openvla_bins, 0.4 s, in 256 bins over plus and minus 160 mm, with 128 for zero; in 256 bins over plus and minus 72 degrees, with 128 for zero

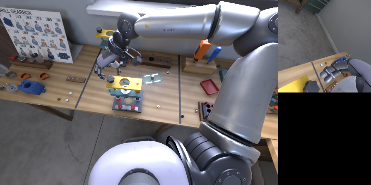R -116 -73 441, 0 45 89, -97 22 -11, 48, tips 12 9 105, 20 69 105, 6 70 105, -8 34 56. Base. Head -6 63. Camera 614, 0 -45 -89

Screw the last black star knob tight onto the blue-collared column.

190 125 132 128 118 107 153 128 128 128 128 128 128 128 128 128 128 128 128 128 128 128 128 128
